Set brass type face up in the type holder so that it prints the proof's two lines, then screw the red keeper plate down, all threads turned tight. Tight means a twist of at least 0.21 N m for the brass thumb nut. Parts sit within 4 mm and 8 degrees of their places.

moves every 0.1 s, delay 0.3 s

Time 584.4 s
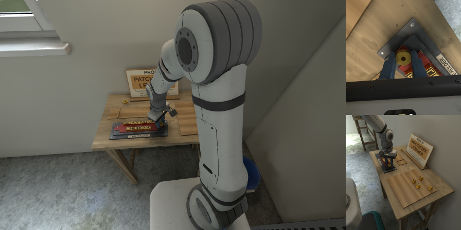C549 R481648358500600500429500430027e512521302

R500499500500560501500
R500499500500559501500
R500499500500559501500
R500499500500560501500
R500500500500561501500
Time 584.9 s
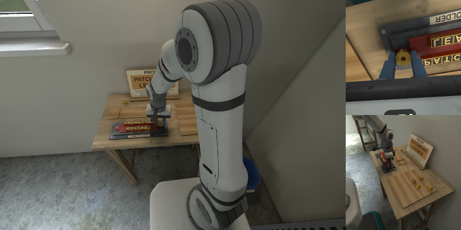C549 R481648358500600500403500524027e512521302

R500500500500561501500
R500500500500557501500
R500500500500537501500
R500500500501516501500
hold
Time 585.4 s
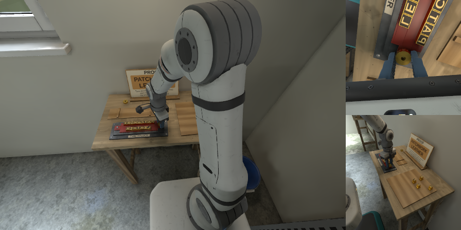C549 R481648358501600500469501595029e512521302

hold
R500500500500515500500
R500500500500529500500
R500500500500538500500
R500500500500535500500
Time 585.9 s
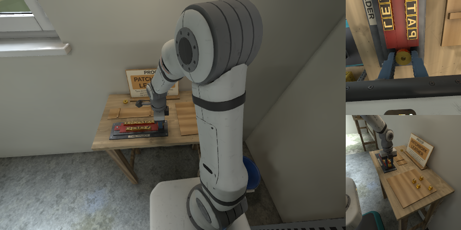C549 R481648358500600500493500600029e513521302

R500500500500523500500
R500500500500510500500
hold
hold
R500500500500501500510
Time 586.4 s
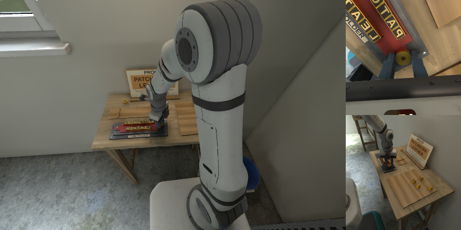C549 R481648358500600500542500591029e512521302

R500500500500501500507
hold
hold
R500498500
R500488500
R498478501500498500500
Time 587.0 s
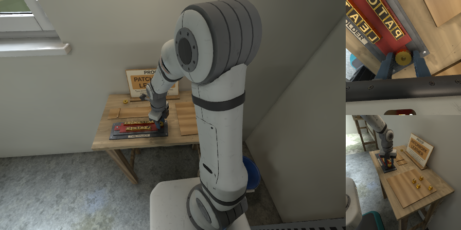C549 R481648358500600500543500590035e512521302

R489474509500492500500
R476478519500485500500
R462489532500476500500
R452498539500470500500
R448504543500467500500
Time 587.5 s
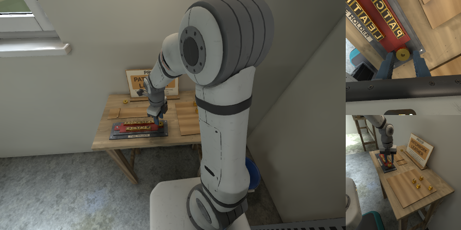C549 R475638363500600500530500595035e513521300

R446505544500466500500
R447504544501466500500
R446504544501466500500
R447504544501466501500
R447505544500466501500
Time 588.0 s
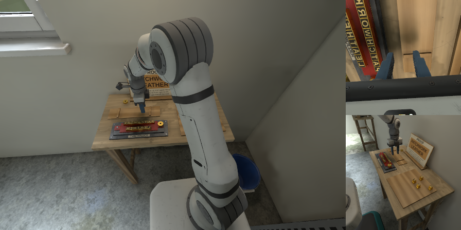C549 R449640384501600500474500596035e497533317

R451506541500468500500
R456509536500472500500
R470514525501481501500
R484518514501490501500
R495513505
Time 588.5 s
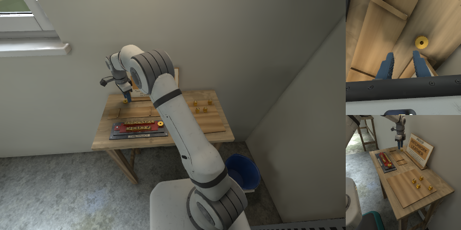C549 R427642402501600499430501572035e481556333

hold
hold
hold
R500500500500500500500
R500503500
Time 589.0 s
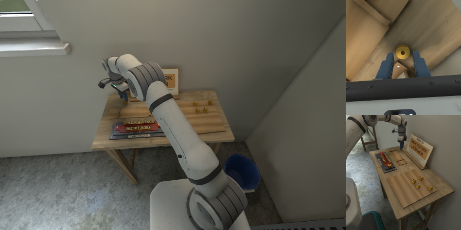C549 R423647406500600500424500565035e478562336

R501509500
R501513499
R501515500
R500512500
hold
hold
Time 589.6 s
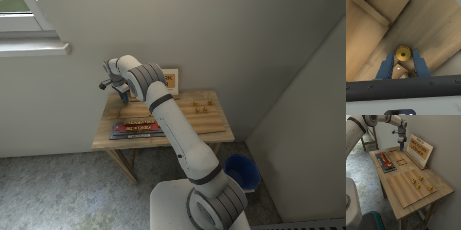C549 R423651406500600500424500565035e477564337

hold
R500500499500500500465
hold
hold
hold
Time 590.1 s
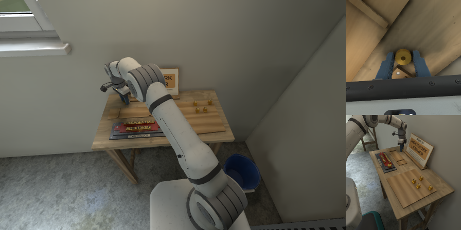C549 R423654406500600500424500565032e477564337

R500497500
R500488500
R500477499500499500500
R501467495500493500500
R501464488500485500500
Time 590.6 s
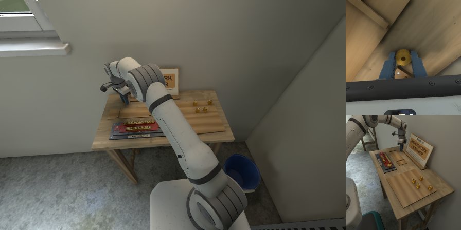C549 R423652406500600500424500565027e477564337

R501474479500474500500
R501488472500465500500
R501498467500458499500
R501499465500455499500
R501499463500453500500
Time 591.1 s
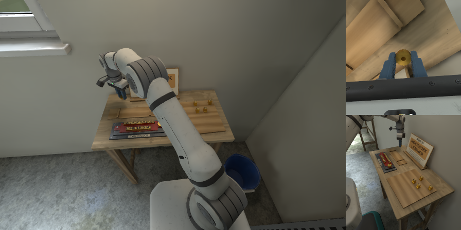C549 R423640399500600500407500538027e480554330

R501499463500453500500
R502499463500453500500
R501499462500453499500
R502499463500453499500
R501499463500453499500
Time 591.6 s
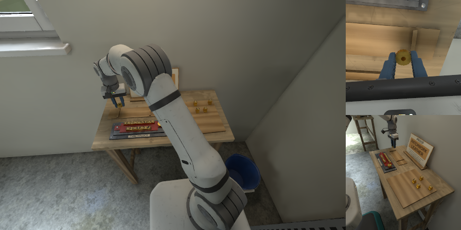C549 R424639381500600500408500460027e483542319

R502499463499453500500
R501500464499453500500
R501502467500458500500
R501504472500464499500
R501511480500475499500
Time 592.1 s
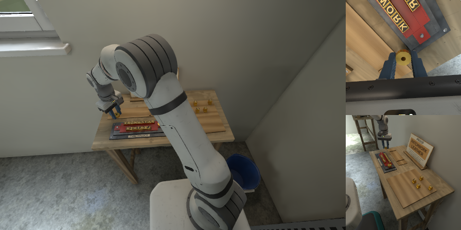C549 R425639362500600500466500406027e485534309

R501517489500485500500
R500515496
R500506499
R500500500500500500500
hold
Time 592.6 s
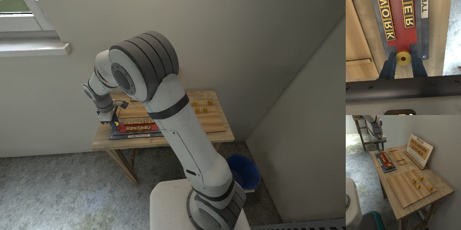C549 R425645353500600500505500400027e485533306

R500499500
hold
R501500501
R501502501
R501503501
R500503500
R500503500
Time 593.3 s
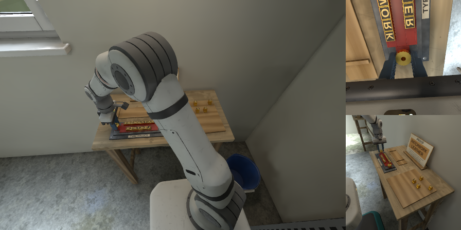C549 R426646354500600500505500400027e485533306

R500503499500512500500
R500501499500533500500
R500500499500550500500
R500500499500557501500
R500500499500558501500
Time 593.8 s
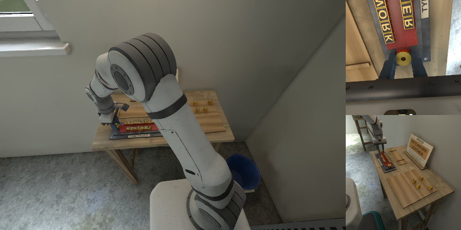C549 R425647354500600500486500401027e484534306

R500500499500558501500
R500500499499558500500
R500500499499558501500
R500500499499559501500
R500500499500559501500
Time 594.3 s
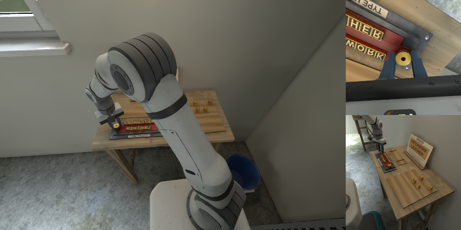C549 R425647353500600500410500457027e484534306

R499500500500558501500
R499500500499558501500
R499500500499558501500
R499500500500558501500
R499500500500558501500
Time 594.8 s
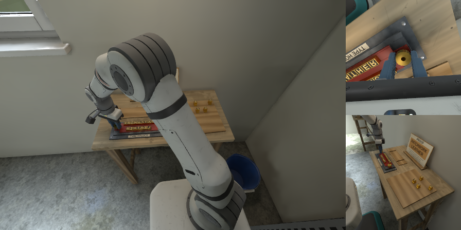C549 R425647353500600500421500561027e484534306

R499499500500558501500
R500498500500558501500
R500496500500558501500
R500495500500547501500
R500495500500526500500
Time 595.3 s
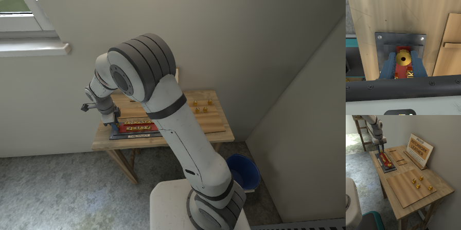C549 R425647353500600500498500600027e484534306

hold
hold
hold
R500495500500500501510
R500495500500500501508
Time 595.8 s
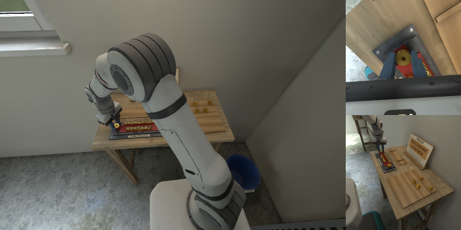C549 R425647353501600500540500592027e484534306

hold
hold
hold
R500502500
R500501499500487499500
R500502499500465499500
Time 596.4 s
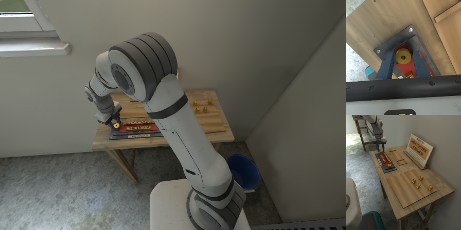C549 R425645354500600500540500592035e485533306

R500502499500448500500
R501502500500441500500
R501501500501440500500
R501502499501440500500
R500502499500440500500
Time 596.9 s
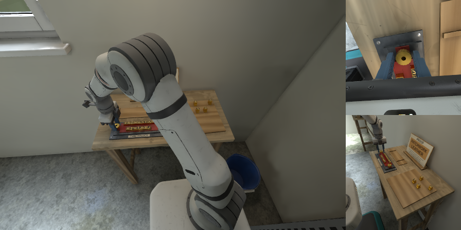C549 R425646354500600500481500598035e484534306

R500501500500440499500
R500501501500440499500
R501500500500440500500
R501500500500440500500
R500500500500440500500
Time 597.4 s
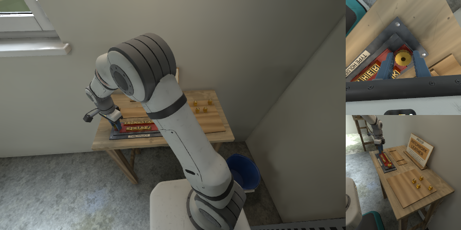C549 R425647353500600500406500534035e484534306

R500500500501440499500
R500500500501440499500
R500499500500440500500
R500499500500439500500
R500500500500440500500
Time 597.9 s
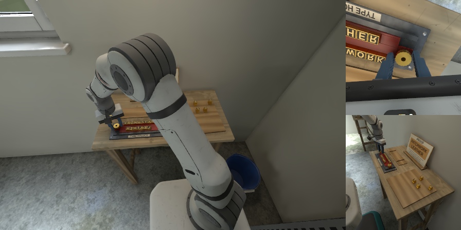C549 R425647354500600500422500437035e484534306

R500500499501440499500
R500500500500440499500
R500500500500440499500
R500500500500440500500
R500500500500440500500
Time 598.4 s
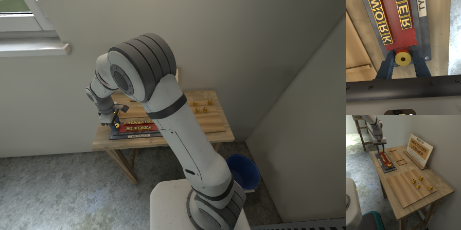C549 R425647353500600500515500401035e484534306

R500499500500440500500
R500500500501440500500
R500500500501440500500
R500500500500439500500
R500499500500440500500
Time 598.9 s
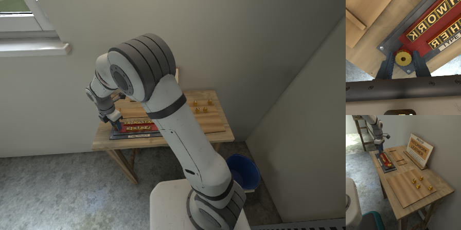C549 R425647353500600500596500472035e484534306

R500500500500440500500
R501499499501452500500
R500500500500474500500
R500500500500492500500
hold
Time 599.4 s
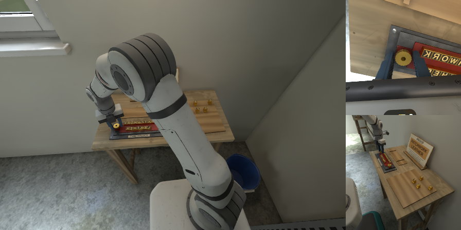C549 R425647354500600500582500557035e484534306

hold
R500499500500501500465
hold
R500500500500500500500
hold
R500500499500504500500
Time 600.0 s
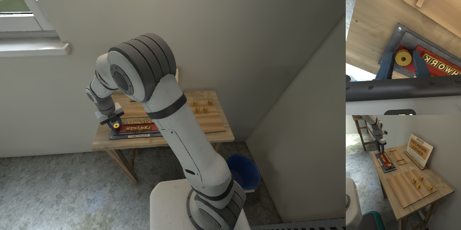C549 R425647354500600500579500562030e484534306

R500500499500523500500
R500500499500544500500
R500500499500557500500
R500500499499561500500
R500500499499562500500
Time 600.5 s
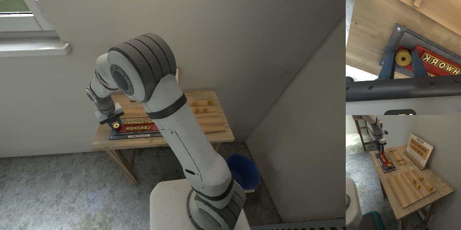C549 R425647354500600500589500546029e484534306

R500500499500562501500
R500500499500561501500
R500500499500560500500
R500500500499560500500
R500500500499560500500
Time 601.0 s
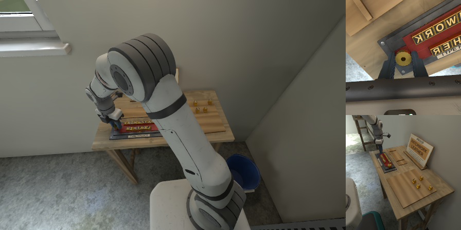C549 R425647354500600500579500438029e484534306

R500500500499561501500
R500499500500561501500
R500499500500561500500
R500499500500560500500
R500499499500560500500
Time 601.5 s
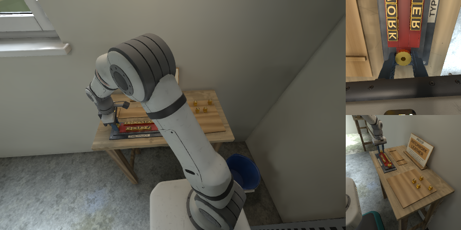C549 R425647354500600500487500401029e484534306

R500499499500561501500
R500499499499561501500
R500499499499561501500
R500499500500561501500
R500500500500560500500
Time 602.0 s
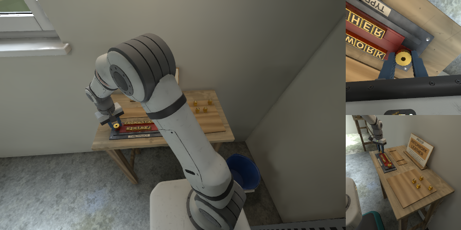C549 R425647353500600500412500452029e484534306

R500499500500560501500
R500499500500560501500
R500499500500561501500
R501499500500561501500
R501499500500561501500
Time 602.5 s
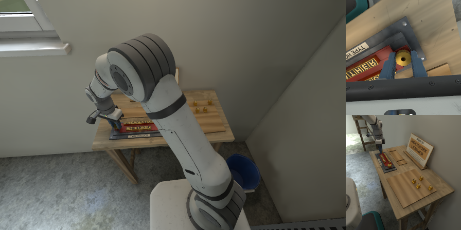C549 R425647353500600500420500560027e484534306

R501499500500561501500
R501499500499561500500
R501499500499557500500
R501499500500537500500
R501499499500516500500
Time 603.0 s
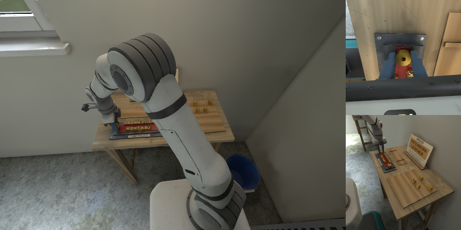C549 R425647354500600500501500600027e484534306

hold
hold
R501499499500499500510
R501499499500499500508
hold
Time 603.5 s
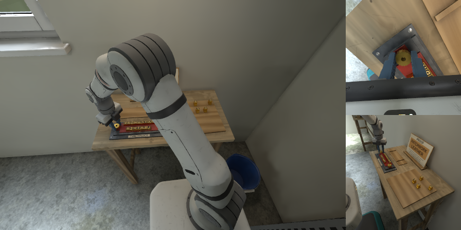C549 R425647354500600500544500590027e484534306

hold
R500500500500496500500
R500500500500477500500
R500500500500455500500
R500500500500442500500
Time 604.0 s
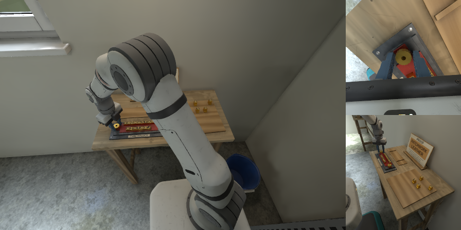C549 R425647353500600500542500591035e484534306

R500501500500440500500
R500501500500440500500
R500500500500440499500
R500500500501439499500
R500500500501439500500
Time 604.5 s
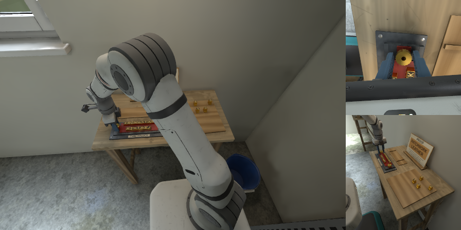C549 R425647353500600500446500584035e484534306

R500500500500439500500
R500499500500440500500
R500500500500440499500
R500500500500440499500
R500500500500439499500
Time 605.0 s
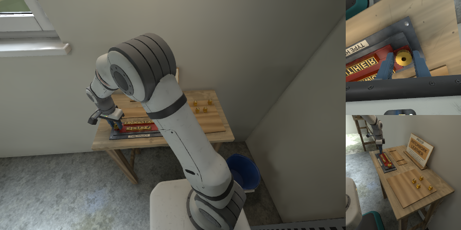C549 R425647353500600500400500496035e484534306

R500500500500439500500
R500500500500439500500
R500500500500440500500
R500500500500440500500
R500499499501439500500
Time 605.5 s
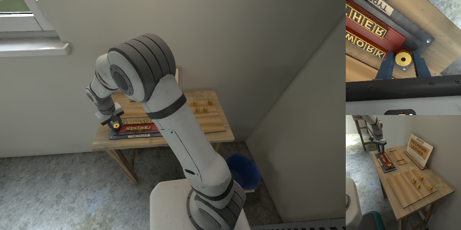C549 R425647354500600500444500417035e484534307

R500499500501439500500
R500500500501439499500
R500500500500440499500
R500500500500440500500
R500499500500440500500
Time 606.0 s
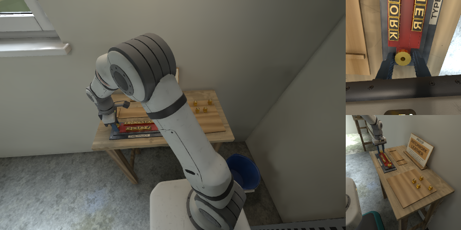C549 R425647354500600500544500410035e484534306

R501500500500439500500
R500500500501439500500
R500500500501440500500
R500499500500440500500
R500500500500443499500
